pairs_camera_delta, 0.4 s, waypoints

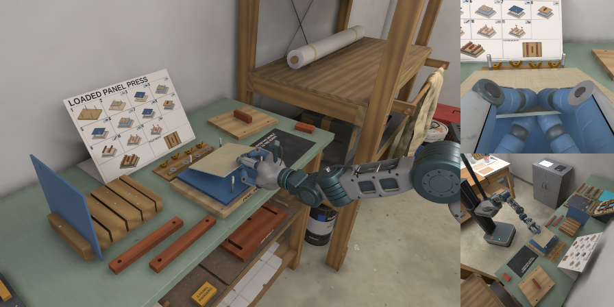R 40 27 997, -69 -25 68, 59 35 73, 4, tips 0 -12 155, 12 0 156, 0 11 156, -11 0 156. Base. Camera 666, 2 -84 -54

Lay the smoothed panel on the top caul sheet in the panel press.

position x=-1 y=+15 z=+8 rotation rx=-4.2 ry=+2.2 rz=-4.1 grip=+12 thumb thumb_x=+0 thumb_y=-9 thumb_z=+0 index index_x=+9 index_y=+0 index_z=+0 middle middle_x=+0 middle_y=+9 middle_z=+0 ring ring_x=-9 ring_y=+0 ring_z=+0 | base forward=+0 left=+0 turn_left=+0.0
